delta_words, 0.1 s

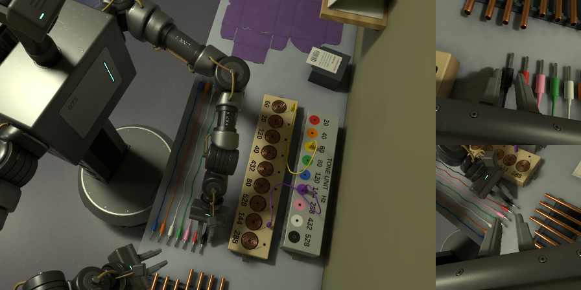R -148 926 47, 58 74 34, 50 0 -87, 22. L -39 1114 123, -17 74 -65, -97 0 25, 22. Base. Camera 1138, 0 93 36, 100 0 0

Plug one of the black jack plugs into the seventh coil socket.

R right 0 L down 10 away 1 tipaway 0 B500500500
